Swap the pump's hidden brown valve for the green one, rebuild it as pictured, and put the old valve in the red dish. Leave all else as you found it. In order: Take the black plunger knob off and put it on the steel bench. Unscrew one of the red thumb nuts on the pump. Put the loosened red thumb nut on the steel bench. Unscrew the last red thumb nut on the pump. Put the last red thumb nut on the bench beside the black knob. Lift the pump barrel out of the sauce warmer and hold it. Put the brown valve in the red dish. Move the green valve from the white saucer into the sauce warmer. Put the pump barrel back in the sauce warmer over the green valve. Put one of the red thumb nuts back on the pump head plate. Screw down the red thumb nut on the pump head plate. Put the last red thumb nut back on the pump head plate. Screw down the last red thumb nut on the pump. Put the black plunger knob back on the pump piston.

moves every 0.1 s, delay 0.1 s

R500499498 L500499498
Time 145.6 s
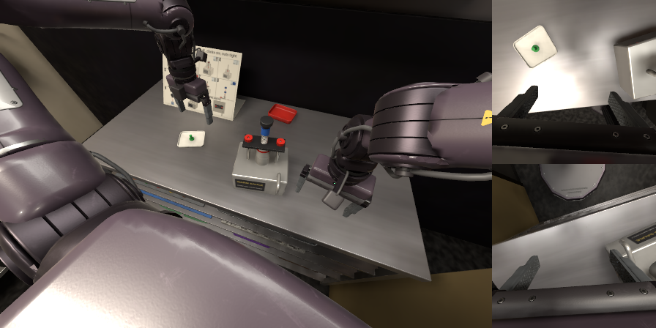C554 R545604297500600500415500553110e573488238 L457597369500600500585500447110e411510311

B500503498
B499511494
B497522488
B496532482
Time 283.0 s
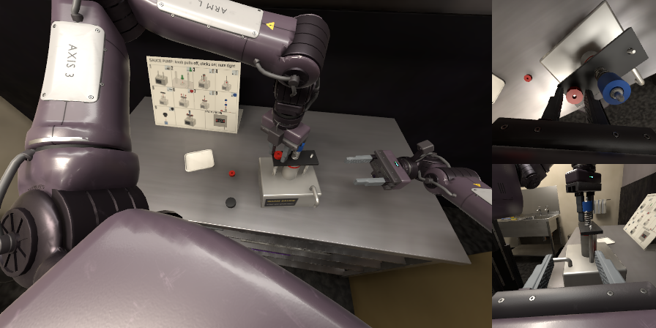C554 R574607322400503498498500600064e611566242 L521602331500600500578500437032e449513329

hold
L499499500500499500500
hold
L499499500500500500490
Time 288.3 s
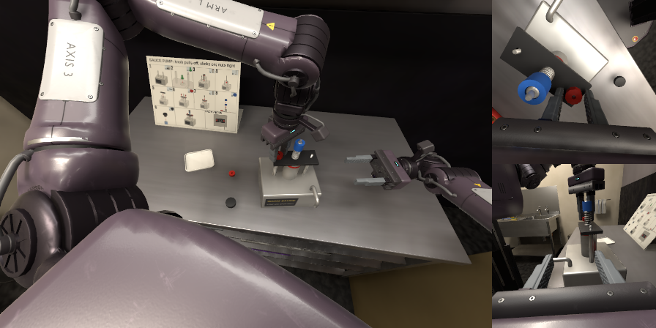C554 R574607322400503498498500600064e611566242 L522602331500600500427500432032e449513329

L499499499500442500500e503500500
L499500499500442500500e503497499
L499499499500442500500
L499500498500442500500e502504502
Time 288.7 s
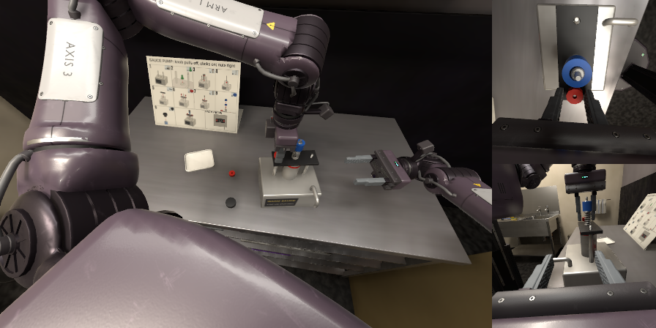C554 R574607322400503498498500600064e611566242 L522602331500600500507500400032e449512328

L499500499500444500484e503498498
L499499499500455500500
L499499499500468500500
L499500499500483500500
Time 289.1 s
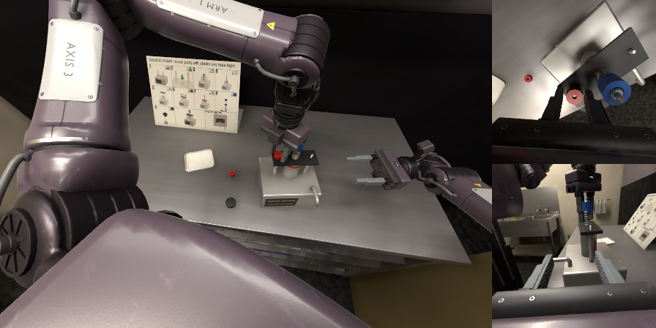C554 R574607322400503498498500600064e611566242 L522602331500600500577500436032e449513329

hold
hold
hold
hold
L499499500501514500490e502496498
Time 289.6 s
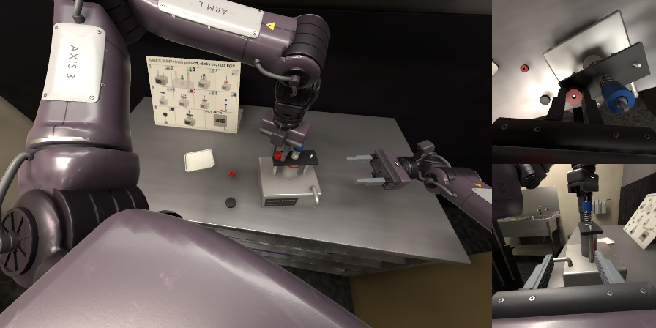C554 R574607322400503498498500600064e611566243 L522602331500600500586500449024e449514330

L499499500501529500500
L499500499500543500500e503493496
L498500499500553500500
L498500499500557500500e504491495
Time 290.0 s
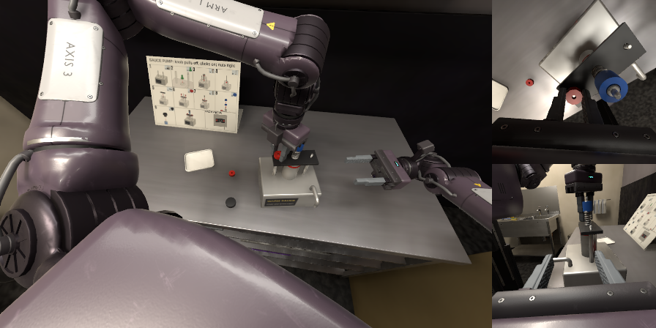C554 R574607322400503498498500600064e611566243 L522602331500600500559500419023e449512328

L498500499500558500500
L499500499500558500500e505490493
L499500499500558500500
L499500499500559500500
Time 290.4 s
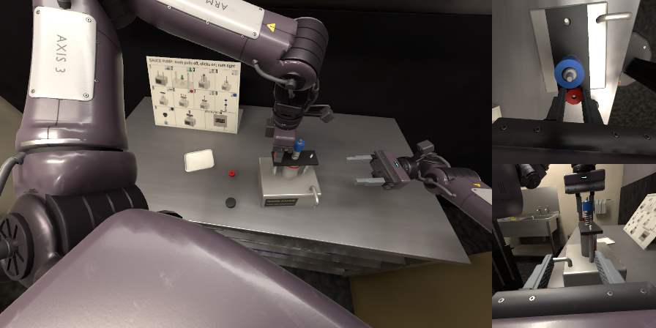C554 R574607322400503498497500600064e611566243 L522602331500600500475500403023e450507325

L498500499500558500500e504499500
L498500499500558500500
L498500499500559500500e503502502
L498500499500558500500
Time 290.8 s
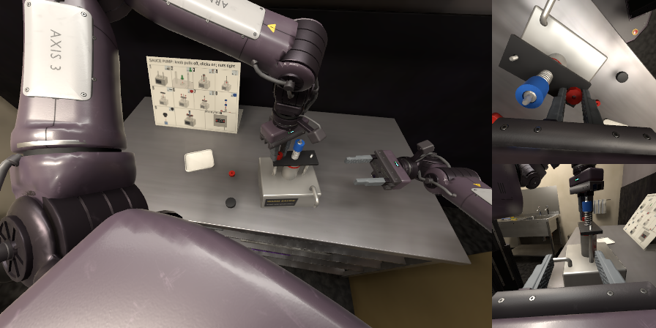C554 R574607322400503498498500600064e611566243 L522603331500600500408500460023e450505324

L498500499500558500500e503503502
L498500499501558500500
L498500499500558500500e503503502
L498500499500559500500
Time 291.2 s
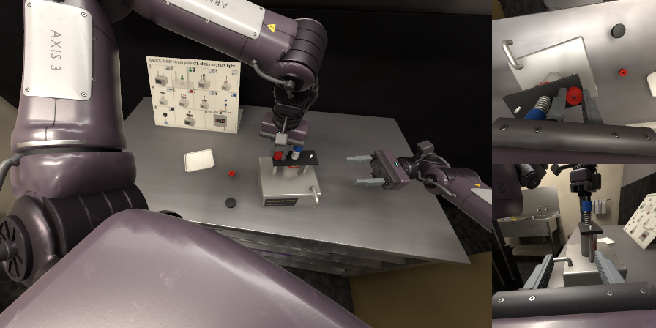C554 R574607322400503498498500600064e611566242 L522603331500600500411500546023e450506324

L498500499500559500500e504501501
L498500499500558500500e504502501
L498500499500558500500e504500500
L498500499501558500500e504502501
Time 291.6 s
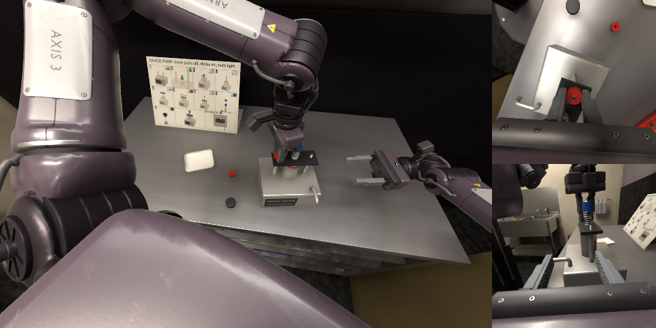C554 R574607322400503498498500600064e611566242 L522603331500600500481500598023e450506324

L498500499501558500500
L498500499500558500500e504502501
L498500499500558501500
L498500499501558500500
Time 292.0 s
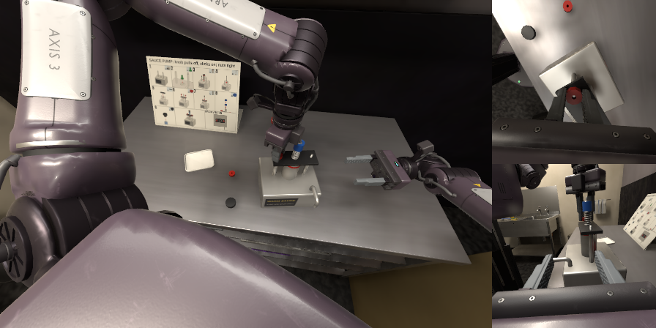C554 R574607322400503498498500600064e611566242 L522603331500600500565500576023e450506324

L498500499501554500510
L498500499500532500509
L498500499500504500500
L498500499500474500500
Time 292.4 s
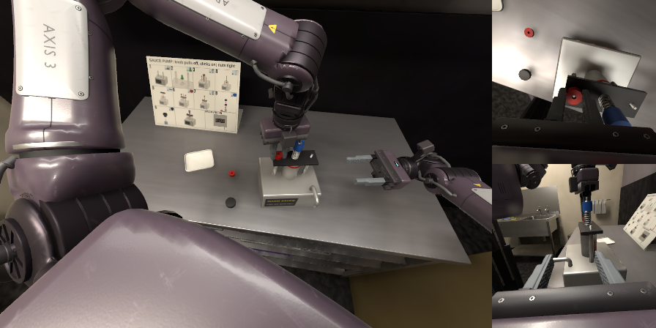C554 R574607322400503498498500600064e611566243 L522603331500600500599500514023e451503322

L498500499500452500500
L499499500500443500500
L500499500500441500500
L500499500501442500500e502508506
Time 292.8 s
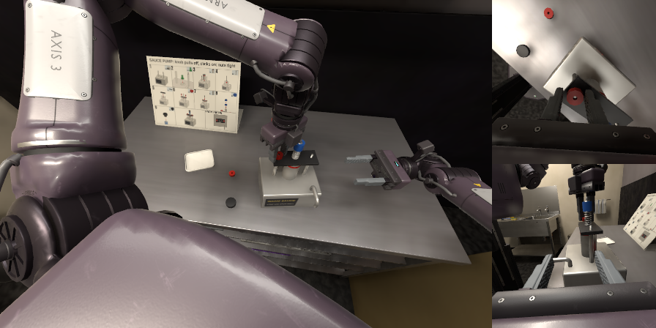C554 R574607322400503498498500600064e611566242 L521603331500600500573500568033e450507325

L500499499500442500500
L499499499500442500500
L499499499500442500500
L499499499500442500500e502508505
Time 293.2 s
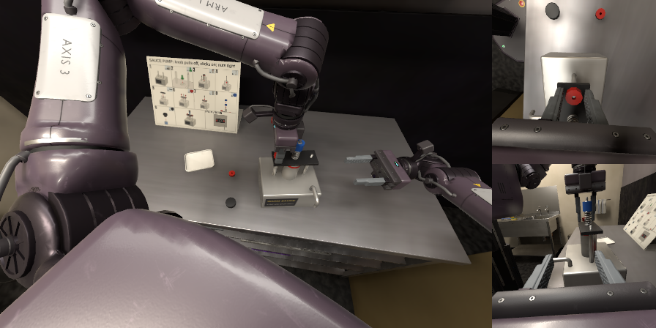C554 R574607322400503498498500600064e611566243 L521603331500600500492500600032e449511328

L499500499500442500500e503501501
L499500499501442500500e503499499
L499499498501442500500
L499499499500441500500e503499500
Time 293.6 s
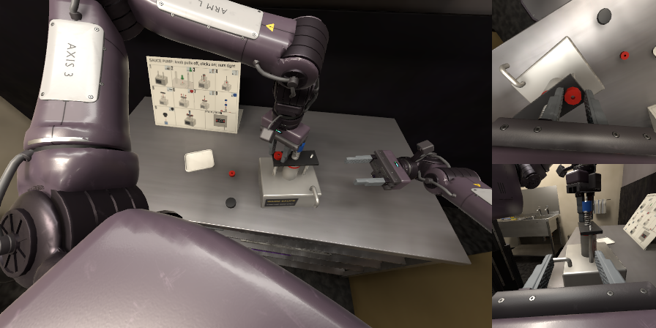C554 R574607322400503498498500600064e611566242 L521603331500600500417500556032e449513329

L499500500500441500500
L500499499500442500500e503503502
L499500499500442500500e503498499
L499499499500442500500
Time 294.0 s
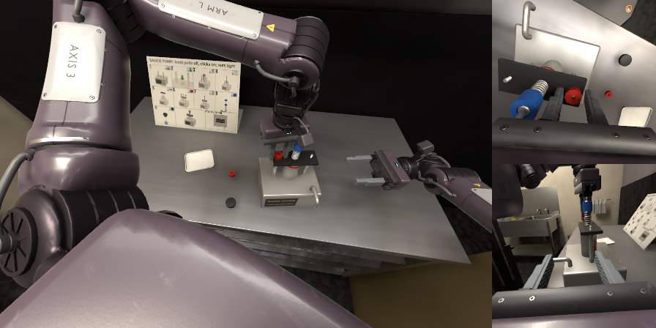C554 R574607322400503498498500600064e611566243 L522603331500600500405500470032e449514329

L499499498500442500500e502500500
L499500499500442500500e503497498
L499499499501442500500
L499499499500442500500e503500500
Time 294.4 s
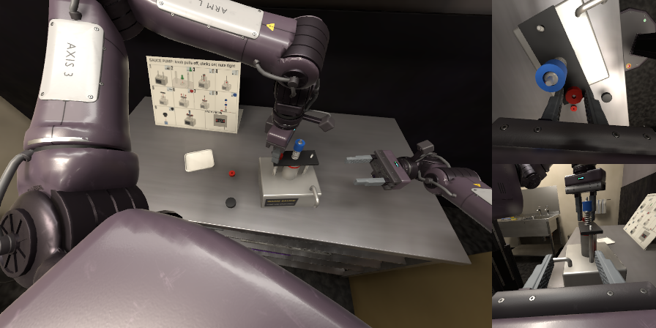C554 R574607322400503498498500600064e611566242 L522603331500600500463500407032e449512329

L499500500500442500500e502499500
L499499499500442500500
L499500498500444499480e501509505
L499500499500455499500e502502501
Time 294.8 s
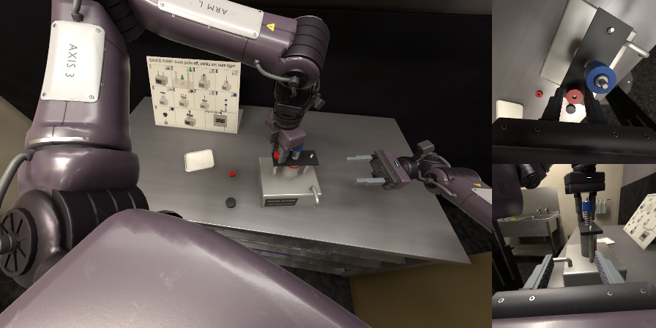C554 R574607322400503498498500600064e611566243 L521603331500600500550500413032e449514330

L499499499500468500500e503496498
L500499499500483500500
hold
hold
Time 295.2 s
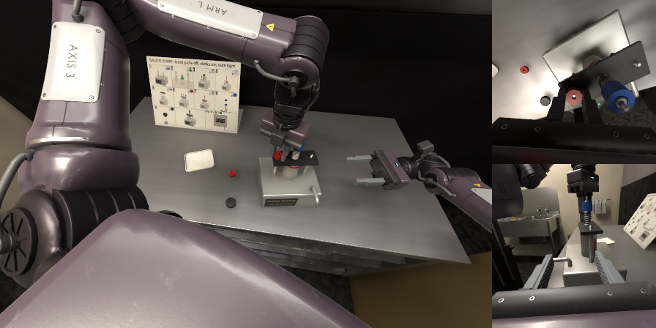C554 R574607322400503498498500600064e611566243 L522603331500600500586500448023e449514329

hold
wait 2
L498499500500523500500e504495497
L498499500500546500500
L498499500500554500500e505490494
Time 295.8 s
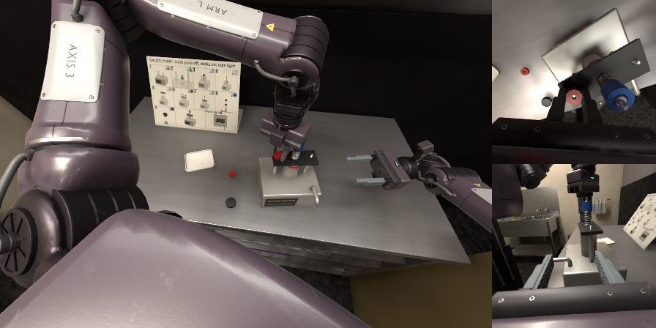C554 R574607322400503498498500600064e611566243 L522603331500600500578500437023e449513329

L499499500500555500500
L499499499500555500500
L499499499501555500500e505490493
L499499499501554500500
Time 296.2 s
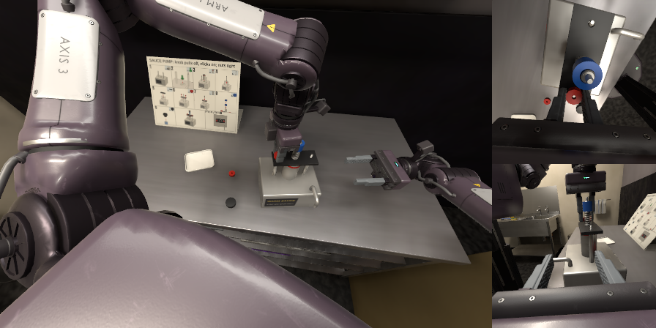C554 R574607322400503498498500600064e611566243 L522603331500600500505500400023e450509327

L498499499501554500500
L498499499501555500500e503500500
L498499499501554500500
L498499499500554500500e503501501
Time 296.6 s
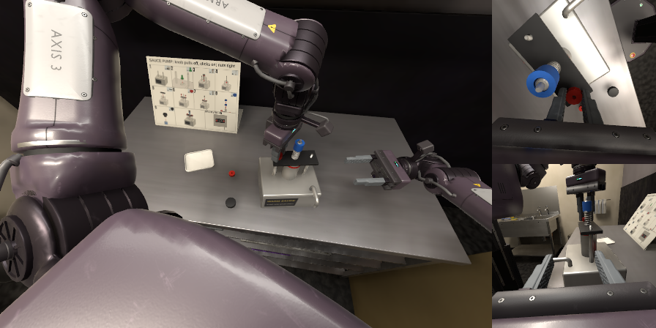C554 R574607322400503498498500600064e611566242 L521603331500600500429500429023e450506324

L498499499500555500500
L498499499500555500500e503501500
L498499499500554500500
L498499499500554500500e503500500
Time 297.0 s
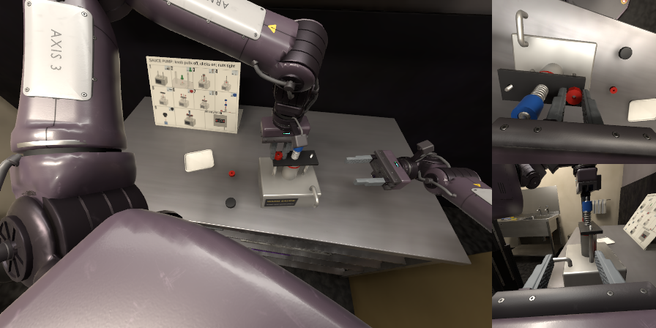C554 R574607322400503498498500600064e611566242 L522603331500600500400500505023e450506324

L498499499500554500500e503503503
L498499499500554500500
L498499499500555500500e503502502
L498499499500555500500
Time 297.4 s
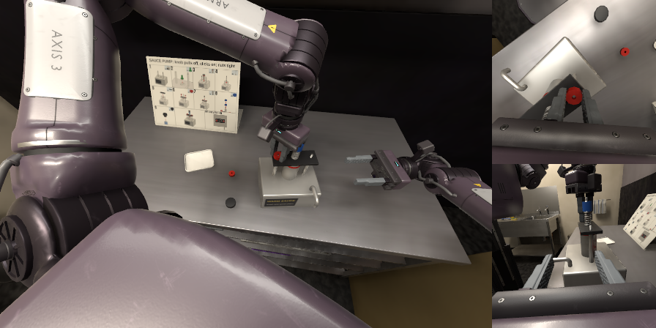C554 R574607322400503498498500600064e611566242 L522603331500600500437500577023e451506324

L498499499500555500500e503501501
L498499500500555500500e502502501
L499499500500553500500
L499499499500493500500e503501501
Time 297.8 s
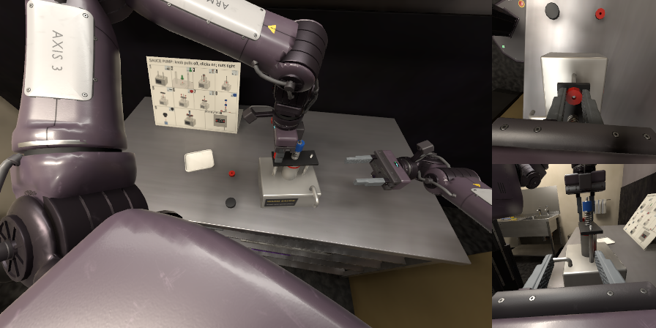C554 R574607322400503498498500600064e611566242 L521603331500600500514500599023e450506324

hold
hold
hold
hold
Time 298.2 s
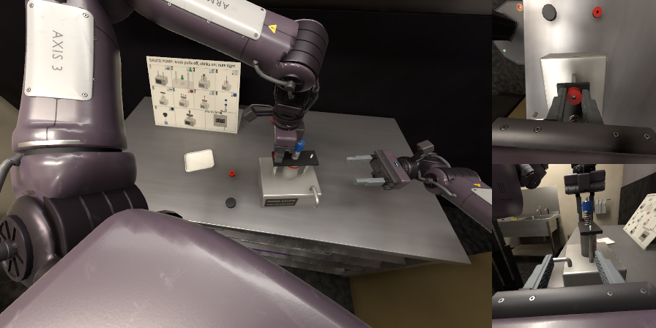C554 R574607322400503498498500600064e611566242 L522603331500600500509500600023e451506324

L498499499500498500510
L498499499500499500509
hold
hold
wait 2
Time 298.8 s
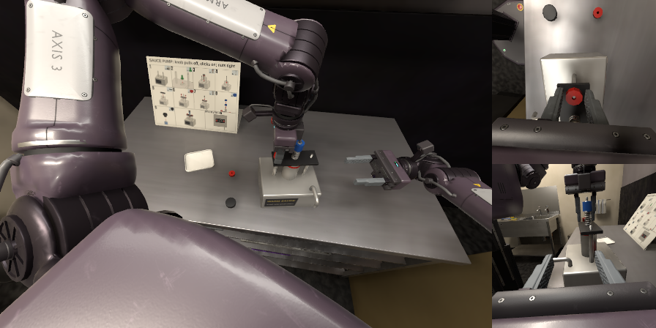C554 R574607322400503498498500600064e611566242 L521603331500600500509500600033e450506324

L500499500
L500491499
L499481499500499500504
L499479499500493500500
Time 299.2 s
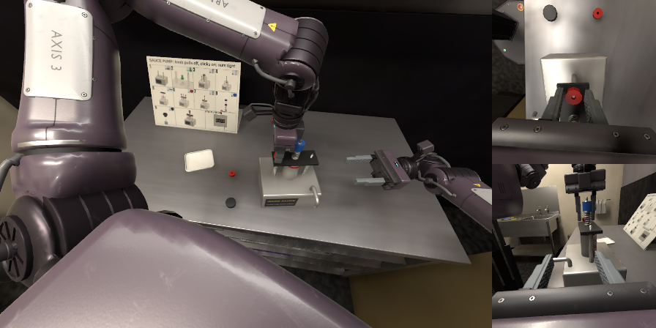C554 R574607322400503498498500600064e611566242 L521601331500600500508500600032e450506324

L498483499500485500500
L495488500500472500500
L490493503500458500500e493504503
L485500505500451500500e489508505
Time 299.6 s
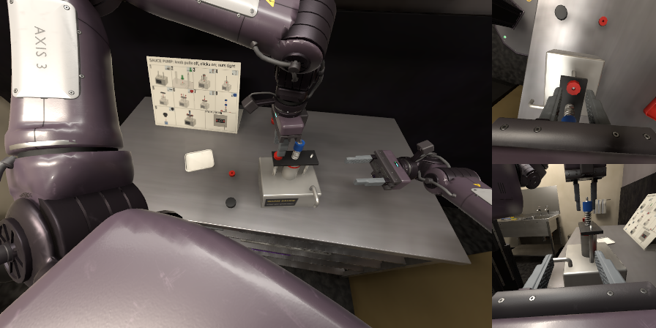C554 R574607322400503498498500600064e611566243 L521594332500600500483500599036e448504323

L482505505500449500500e487512507
L481508505500449500500e487513507
L481508506500449500500
L481509506500449500500
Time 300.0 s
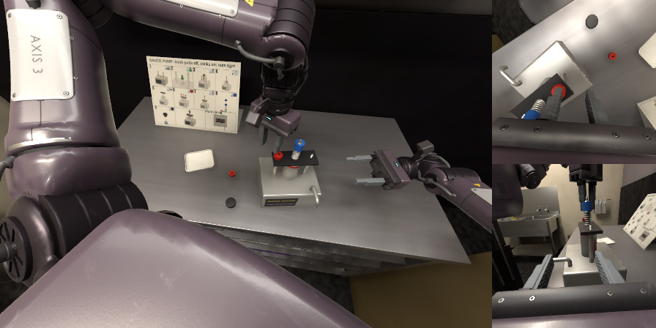C554 R574607322400503498498500600064e611566242 L514595334500600500419500559036e441509325

L481511507500448500500e488509503
L481515507500448500500e489505500
L480518506500449500500e489510502
L480521506500449501500e488516505
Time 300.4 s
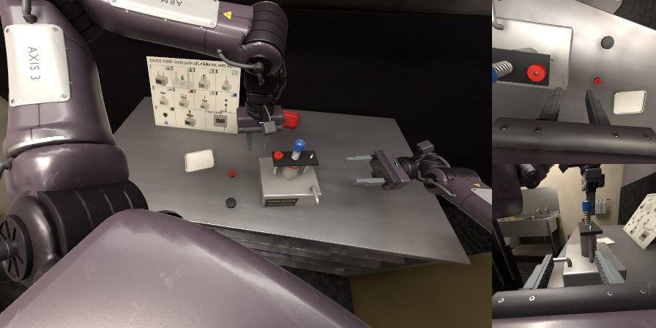C554 R574607322400503498498500600064e611566243 L506601337501600500401500483036e433513326

L481524507500449501500e489520507
L482527507500449500500e489520506
L482527506501448500500e490518504
L483526505501448500500e489520504
